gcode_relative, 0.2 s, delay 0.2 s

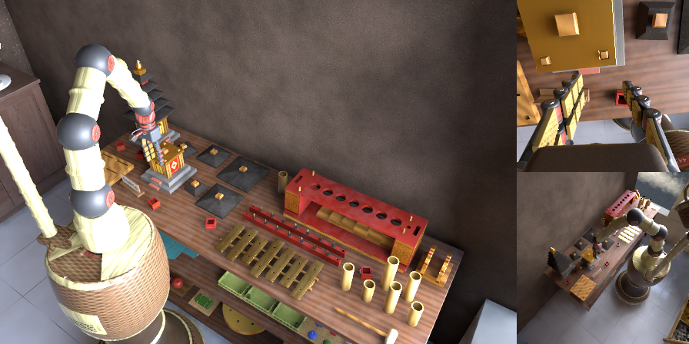R 524 129 188, 1 0 -100, -28 -96 0, 56. Base. Camera -657 -854 1422, 68 29 -67, 37 -93 -2

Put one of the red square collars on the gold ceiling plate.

G91 G1 X-33.9 Y-6.5 Z-24.0 A-0.1 B-0.1 C-1.6 S56.4
